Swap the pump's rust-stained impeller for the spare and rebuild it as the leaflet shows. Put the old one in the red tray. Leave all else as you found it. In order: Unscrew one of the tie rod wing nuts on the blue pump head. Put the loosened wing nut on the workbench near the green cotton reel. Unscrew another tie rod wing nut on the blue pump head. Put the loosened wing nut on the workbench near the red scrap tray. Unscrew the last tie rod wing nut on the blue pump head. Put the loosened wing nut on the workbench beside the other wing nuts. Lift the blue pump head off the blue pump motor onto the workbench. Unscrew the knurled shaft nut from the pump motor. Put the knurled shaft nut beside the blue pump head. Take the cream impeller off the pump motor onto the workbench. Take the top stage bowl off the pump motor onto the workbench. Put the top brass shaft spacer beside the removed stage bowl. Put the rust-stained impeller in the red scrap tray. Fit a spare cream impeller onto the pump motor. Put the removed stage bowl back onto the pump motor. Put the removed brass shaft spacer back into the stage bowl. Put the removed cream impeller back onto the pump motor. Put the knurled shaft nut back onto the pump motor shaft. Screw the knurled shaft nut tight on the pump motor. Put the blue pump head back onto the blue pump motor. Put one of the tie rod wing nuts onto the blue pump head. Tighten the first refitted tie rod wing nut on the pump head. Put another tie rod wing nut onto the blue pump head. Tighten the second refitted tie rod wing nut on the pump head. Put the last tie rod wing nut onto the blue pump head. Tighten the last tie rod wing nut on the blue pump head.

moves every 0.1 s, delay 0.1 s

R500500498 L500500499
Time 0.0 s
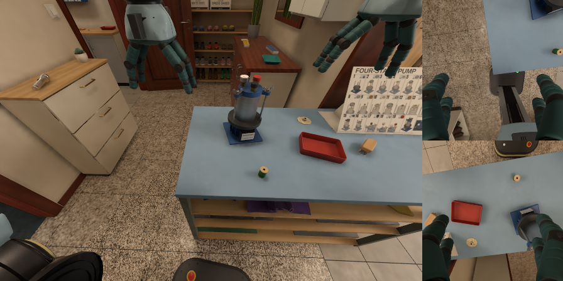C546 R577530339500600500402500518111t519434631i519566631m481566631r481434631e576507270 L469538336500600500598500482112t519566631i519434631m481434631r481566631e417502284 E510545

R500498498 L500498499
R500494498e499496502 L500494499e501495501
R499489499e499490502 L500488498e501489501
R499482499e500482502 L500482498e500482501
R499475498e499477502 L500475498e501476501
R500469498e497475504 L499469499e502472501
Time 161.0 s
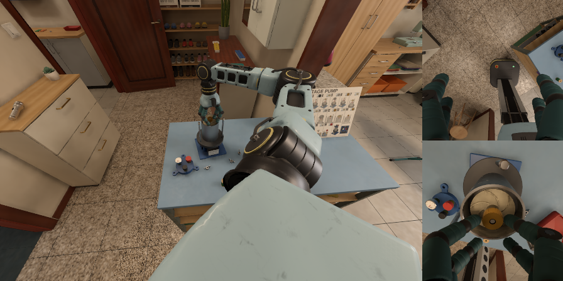C550 R498618383505599484595500530027t519478631i519522631m481522631r481478631e556557346 L391537249500600500555500583112t519566631i519434631m481434631r481566631e418501180 E443550

R499499498t500499500i500499500m500495500r500505500
Rt500501500m500497500r500503500
Rt500506498i500493498m500494498r500506498
Rt500511497i500487496m500490496r500510496
Rt500513495i500484494m500486494r500514494
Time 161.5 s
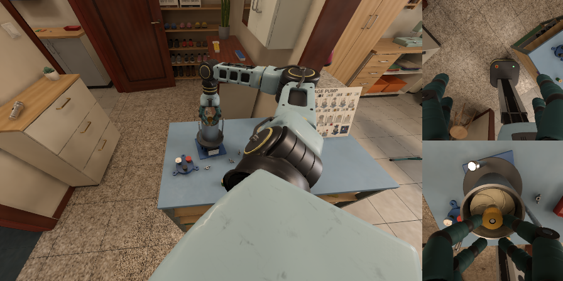C550 R496618383500599483600501502022t519481631i519519631m481514630r481486630e557556346 L391537249500600500555500583112t519566631i519434631m481434631r481566631e418501180 E443550

R501499499500496500500i500484494m500490495r500510495
R504499499500476500500t500512496i500483494m500494497r500506497
R507498500500452500500
R509498502500433500500
R510498504500424500500
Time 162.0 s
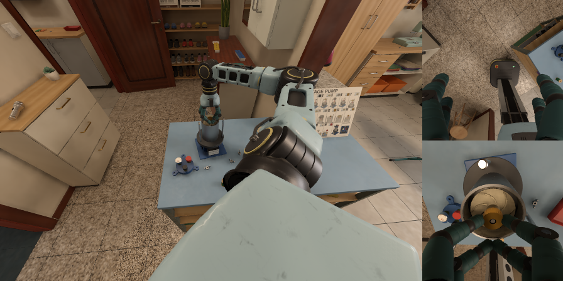C550 R498618383505599484595501530020t519482631i519518631m481506627r481494627e556558346 L391537249500600500555500583112t519566631i519434631m481434631r481566631e418501180 E443550

R508498506500421500500
R507499507500420500500
R505499509501419500500
R503499509501419500500
R500498509501419500500
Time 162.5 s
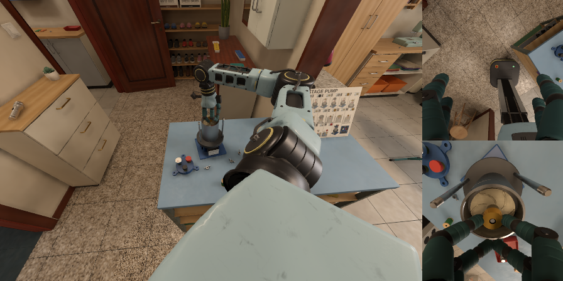C550 R501618386516599497520500598020t519482631i519518631m481506627r481494627e556558346 L391537249500600500555500583112t519566631i519434631m481434631r481566631e418501180 E443550

R498498509500419500500
R496499508500419500500
R494499507500419500500
R492498505500419500500
R491498503500419500500e509487495
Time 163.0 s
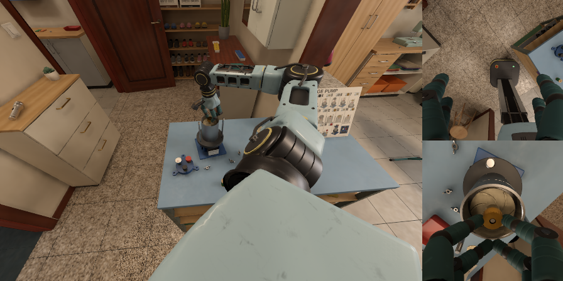C550 R499618390510599513422500563020t519482631i519518631m481506627r481494627e559552345 L391537250500600500555500583112t519566631i519434631m481434631r481566631e418501180 E443550

R490498501501419500500
R490498499501419500500
R490499496501419500500
R491498494500419500500
R492498492500419500500
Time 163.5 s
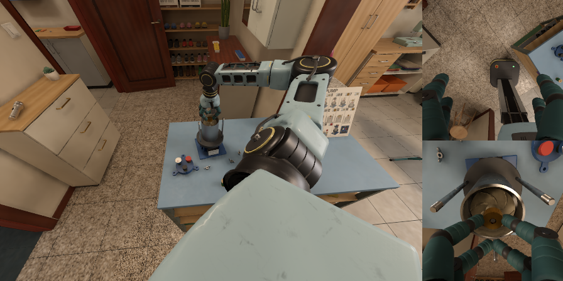C550 R495618391493598516408500460020t519482631i519519631m481506627r481494627e562547342 L391537249500600500555500583112t519566631i519434631m481434631r481566631e418501180 E443550

R494498490500419500500
R496498489500419501500
R498498488500419501500
R500498488500419501500
R502498488500423501500
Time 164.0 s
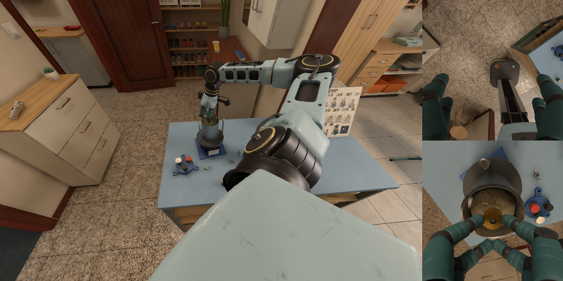C550 R492617387483599501493500400020t519482631i519519631m481506627r481494627e562548343 L391537249500600500555500583112t519566631i519434631m481434631r481566631e418501180 E443550

R502498491501443501500
R502499494501466500500
hold
R501499497500495500500
hold
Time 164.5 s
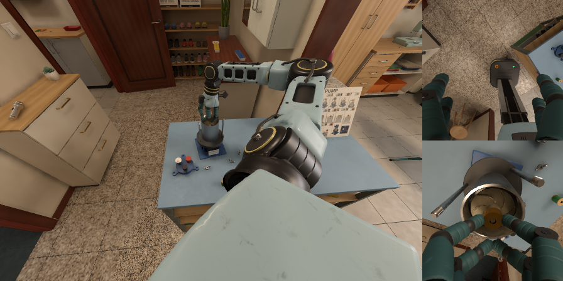C550 R493617385485598491551500414020t519482631i519519631m481506627r481494627e561550344 L391537249500600500555500583112t519566631i519434631m481434631r481566631e418501180 E443550

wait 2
Rt500509497i500487495m500496498r500504498
Rt500503500i500496499m500499500r500501500
Rt500499500i500501500m500501500r500499500
Rt500497500i500503500m500503500r500497500
Rt500495499i500505500m500505500r500495500
Rt500495500i500505500m500510502r500489502
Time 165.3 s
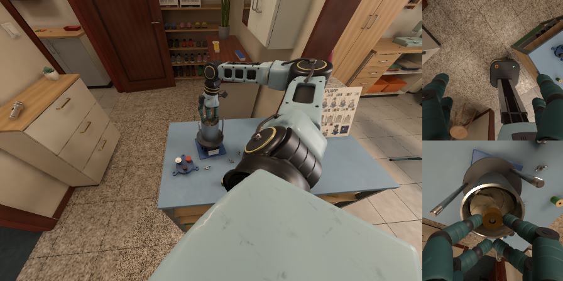C550 R493617385485598491552500415025t519479631i519521631m481508627r481492627e561550344 L391537249500600500555500583112t519566631i519434631m481434631r481566631e418501180 E443550

Rt500497500i500502500m500511503r500488503
Rt499500500m500510503r500490503
R500499499500504500500t500501500i500499500m500507502r500494502
R499499502500524500500r500496501
R499499505500548500500
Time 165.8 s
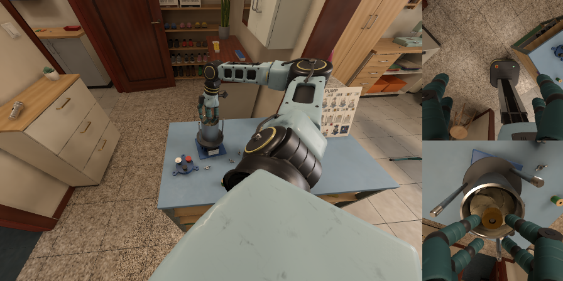C550 R492617385485598491550500413031t519477631i519524631m481521631r481479631e561550344 L391537249500600500555500583112t519566631i519434631m481434631r481566631e418501180 E443550

R499499507500567500500
R501499508500576500500m500501500
R502499508500579500500
R504499508500580500500
R506499508500581500500
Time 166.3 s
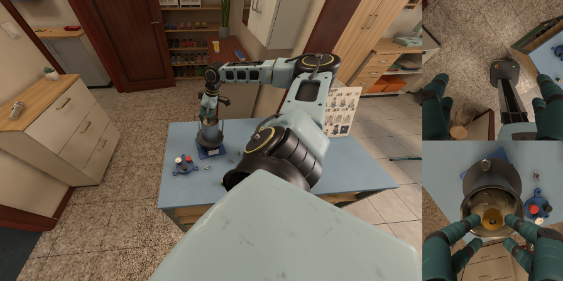C550 R493618389485599508454500411030t519477631i519523631m481523631r481477631e563546342 L391537249500600500555500583112t519566631i519434631m481434631r481566631e418501180 E443550

R507498507501581500500
R509498504501581500500
R510499502500581500500
R511499499500581500500
R511499498500581500500
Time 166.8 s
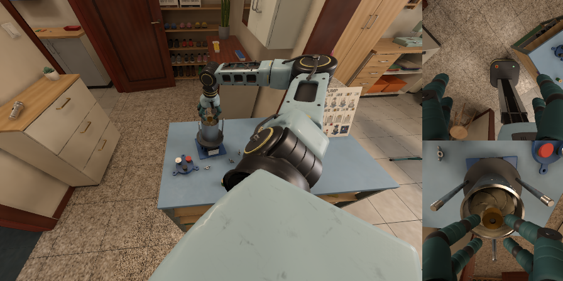C550 R496617391500599517400500500030t519477631i519523631m481523631r481477631e561549343 L391537249500600500555500583112t519566631i519434631m481434631r481566631e418501180 E443550

R510499495501581500500
R510499493501581499500
R508499491501581499500
R507499489500581499500
R504499489500581500500
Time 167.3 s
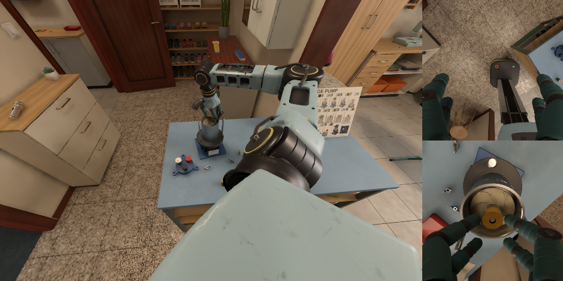C550 R500617389515599508454500589030t519477631i519523631m481523631r481477631e558555346 L391537249500600500555500583112t519566631i519434631m481434631r481566631e418501180 E443550

R502499488500581500500
R500499488500581499500
R497499488500581499500
R495499489500581499500
R494499490500581499500
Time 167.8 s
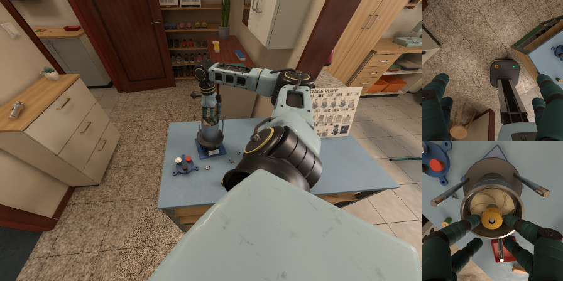C550 R500617385515599492548500588030t519477631i519523631m481523631r481477631e556559347 L391537249500600500555500583112t519566631i519434631m481434631r481566631e418501180 E443550

R492499492500581500500
R492499494500577500500t500505500i500495500m500495500r500504500
R493499496500557500500m500491500
Rt500505500i500494500m500496500r500504500
R499499498500514500500t499500500i500494500m500496500r500504500
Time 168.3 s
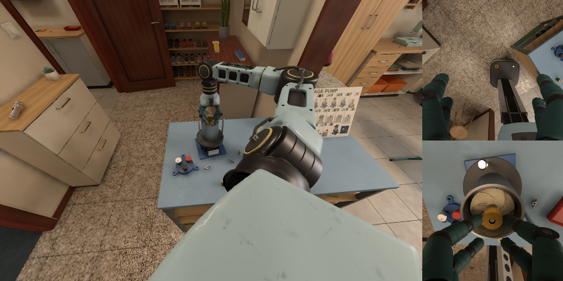C550 R497617383501599483600500509023t519480631i519520631m481518631r481480631e557557346 L391537249500600500555500583112t519566631i519434631m481434631r481566631e418501180 E443550

R500499498500505500500i500500499m500497500r500504500
Ri500500499r500504500
Rt500504499i500495498r500502499
Rt501508497i500488496m500493497r500507497
Rt501511496i500482494m500488494r500512495
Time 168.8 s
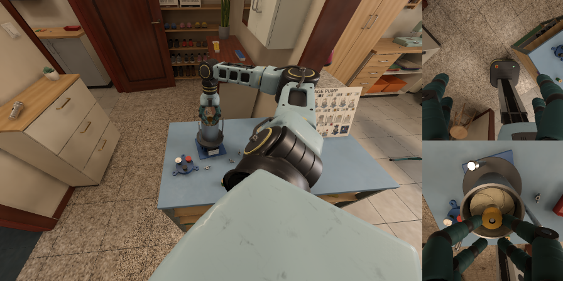C550 R496617383500598483600500501022t518480631i519519631m481514631r481485630e557556346 L391537249500600500555500583112t519566631i519434631m481434631r481566631e418501180 E443550

Rt500511496i500481493m500487494r500512495
R501498499500496500500
R504498500500476500500m500495498r500505498
R507498501500452500500
R509499502501433500500
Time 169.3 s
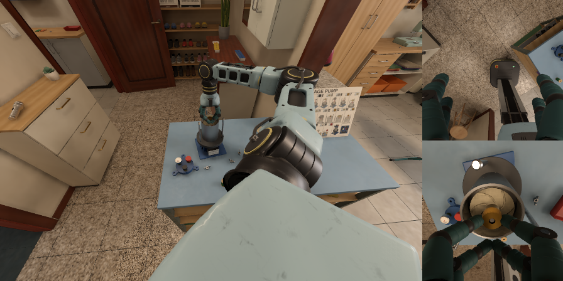C550 R497617383502598482599500513019t518481631i519517631m481506627r481493627e557557346 L391537249500600500555500583112t519566631i519434631m481434631r481566631e418501180 E443550

R509499504501424500500
R508498506500421500500
R506498507500419500500
R504498508500419500500
R502498509500419500500
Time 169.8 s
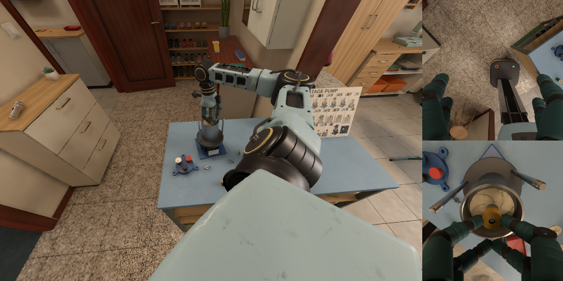C550 R500617386516599495531500595019t518481631i519517631m481506627r481493627e556559346 L391537249500600500555500583112t519566631i519434631m481434631r481566631e418501180 E443550

R500498509500419500500
R498498508500419500500
R496498507500419500500
R494498506500419500500
R492498504500419500500e511485495
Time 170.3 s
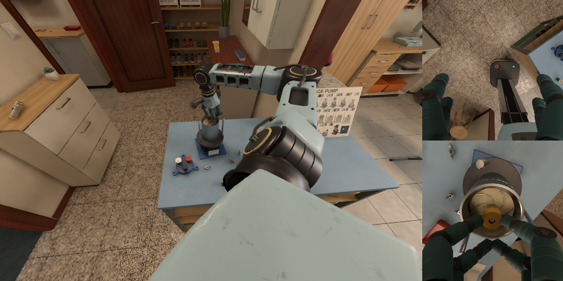C550 R499617390512599512430500571019t518481631i519517631m481506627r481493627e559553345 L391537249500600500555500583112t519566631i519434631m481434631r481566631e418501180 E443550

R491498503500419500500
R491498500500419500500
R491498498500419500500
R491498496500419501500
R492498494500419501500
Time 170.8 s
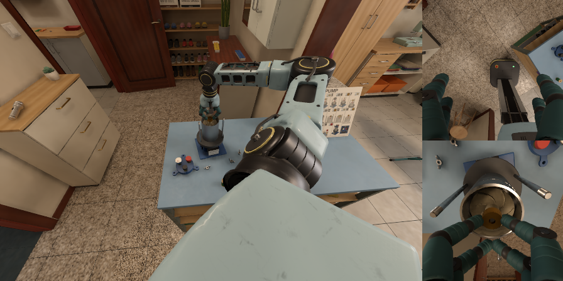C550 R495617391495599516405500470019t518481631i519517631m481506627r481493627e562548343 L391537249500600500555500583112t519566631i519434631m481434631r481566631e418501180 E443550

R493498492500419501500
R494498490501419500500
R496498489501419500500
R498498489500419500500
R501498488500419501500
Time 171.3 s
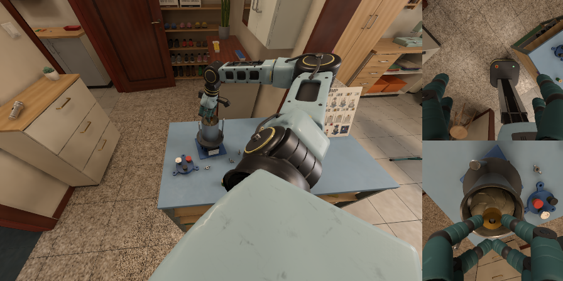C550 R492617388483599503482500402019t518482631i519517631m481506627r481493627e563547342 L391537249500600500555500583112t519566631i519434631m481434631r481566631e418501180 E443550

R502498489500423501500
R503498492500443501500
R502498495500466500500
hold
hold
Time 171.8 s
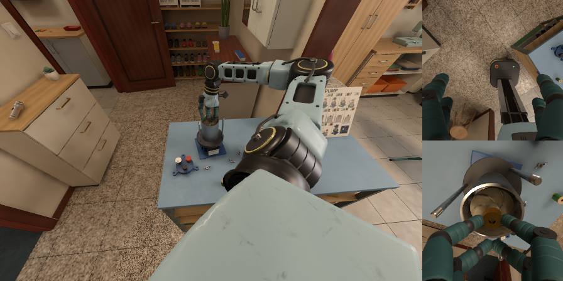C550 R493617385485598491551500414019t518482631i519518631m481506627r481493627e561550344 L391537249500600500555500583112t519566631i519434631m481434631r481566631e418501180 E443550

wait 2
Rt500508498i501486495m500496499r500504499
Rt500503499i500495498m500499499r500501499
Rt500499500i500501500m500501500r500499500
Rt500497500i500503500m500503500r500497500
Rt500495500i500504500m500505500r500496500
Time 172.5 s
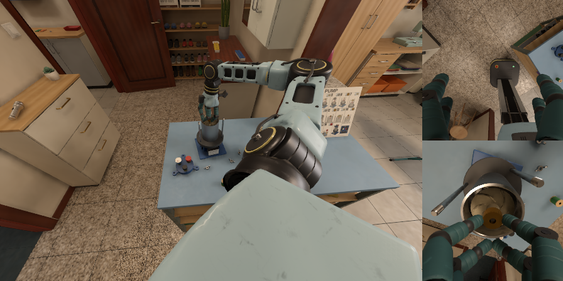C550 R493617385485598491552500415024t518480631i519520632m481507627r481492628e561550344 L391537250500600500555500583112t519566631i519434631m481434631r481566631e418501180 E443550

R501499498m500504500r500496500
Rt500499500m500504501r500496501
Rm500509502r500492502
R500499499500504500500m500510503r500491503
R499500501500524500500m500509502r500492502
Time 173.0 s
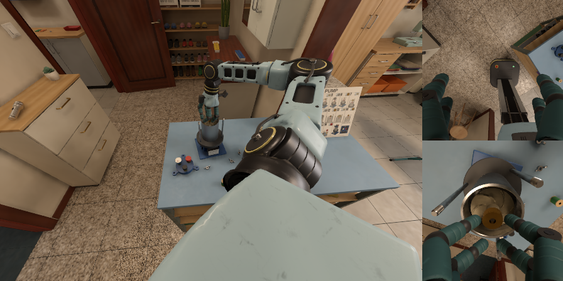C550 R493617385485598491551500414029t518477631i519523631m481516629r481483629e561550344 L391537249500600500555500583112t519566631i519434631m481434631r481566631e418501180 E443550

R498500504500548500500m500506502r500494502
R499500507500567500500
R500498509500576500500m500502501
R502498509500579500500
R504498508500580500500
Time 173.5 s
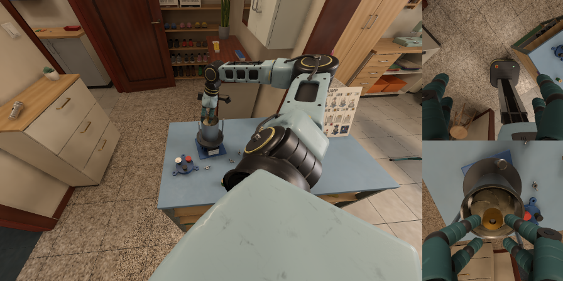C550 R492617388484599504474500403029t518477631i519523631m481522631r481478631e562547342 L391537249500600500555500583112t519566631i519434631m481434631r481566631e418501180 E443550

R506499507501581500500
R508499506501581500500t500499500
R510499504501581500500
R510499502501581500500
R511499499501581500500
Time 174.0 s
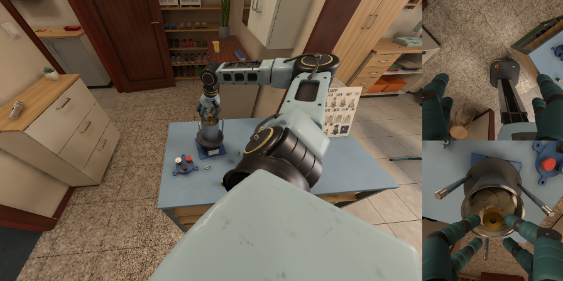C550 R495617391495599516405500468030t518477631i519523631m481522631r481477631e562547343 L391537249500600500555500583112t519566631i519434631m481434631r481566631e418501180 E443550

R511499498501581500500
R510499495501581500500
R509499493501581500500
R508499491501581500500
R506499490500581500500
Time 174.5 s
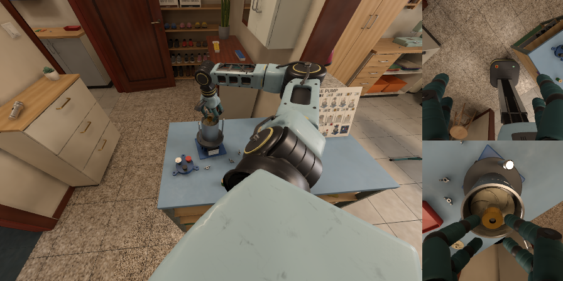C550 R499617390512599512428500569030t518476631i519523631m481522631r481477631e559553345 L391537249500600500555500583112t519566631i519434631m481434631r481566631e418501180 E443550

R504499489500581500500
R502499488500581500500
R500499488500581499500
R498499488500581499500
R496499489500581499500
